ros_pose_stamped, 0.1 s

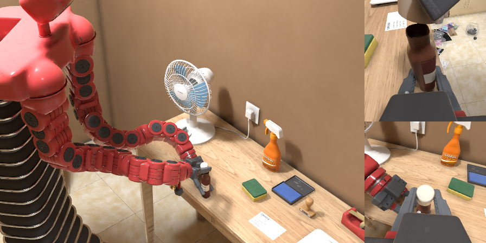R 609 42 161, 44 75 -49, 86 -51 0, 30. L 618 46 36, 54 -62 -57, -76 -65 0, 32. Camera 741 -1443 1447, -12 80 -58, 99 13 -2
right_pose: {position: {x: 0.6094, y: 0.0420, z: 0.1612}, orientation: {x: -0.748, y: -0.429, z: -0.440, w: 0.252}}
right_gripper: {position: 0.0297}
left_pose: {position: {x: 0.6185, y: 0.0461, z: 0.0358}, orientation: {x: 0.806, y: -0.370, z: 0.420, w: 0.191}}
left_gripper: {position: 0.0316}

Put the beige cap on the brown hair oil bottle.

right_pose: {position: {x: 0.6100, y: 0.0412, z: 0.1529}, orientation: {x: -0.747, y: -0.427, z: -0.442, w: 0.254}}
right_gripper: {position: 0.0000}
left_pose: {position: {x: 0.6185, y: 0.0461, z: 0.0356}, orientation: {x: 0.806, y: -0.370, z: 0.421, w: 0.190}}
left_gripper: {position: 0.0002}
